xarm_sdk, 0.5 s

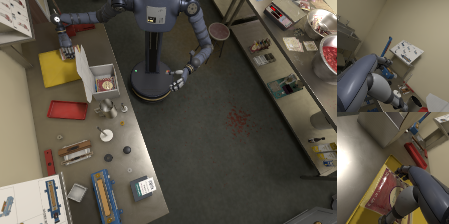R 190 -626 917, 11 -4 -99, 92 38 8, 96, tips 15 -14 120, 21 113 119, 4 112 121, -13 111 119, -28 107 100. L 560 76 1170, 20 -97 -17, -94 -15 -29, 96, tips 15 12 123, 21 -106 124, 4 -106 125, -13 -107 122, -28 -104 102. Base. Camera 1080 -51 2062, -33 12 -94, 4 99 11
right.set_servo_cartesian([190.0, -625.8, 917.2, 175.2, 4.2, 112.1])
right.set_gripper_position(850)
right.move_thumb(14.9, -14.1, 120.5)
right.move_index(20.9, 112.8, 119.4)
right.move_middle(3.9, 112.1, 120.8)
right.move_ring(-13.0, 110.9, 118.9)
right.move_little(-27.8, 106.7, 100.1)
left.set_servo_cartesian([559.8, 75.5, 1169.9, -119.6, -70.4, -140.0])
left.set_gripper_position(850)
left.move_thumb(15.0, 12.0, 123.1)
left.move_index(21.1, -105.6, 124.2)
left.move_middle(4.0, -106.2, 125.3)
left.move_ring(-12.6, -106.9, 121.5)
left.move_little(-28.1, -104.4, 102.2)
base.move(0.0, 0.0, 0.0)

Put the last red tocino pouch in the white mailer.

right.set_servo_cartesian([137.2, -521.0, 944.6, 169.2, 1.6, 115.7])
right.move_thumb(13.4, -10.1, 121.2)
right.move_index(20.9, 109.8, 120.5)
right.move_middle(4.0, 109.9, 121.3)
right.move_ring(-12.9, 108.9, 119.6)
right.move_little(-27.9, 106.7, 101.1)
left.set_servo_cartesian([559.5, 75.7, 1170.0, -119.6, -70.4, -140.0])
base.move(0.1, 0.0, 0.0)
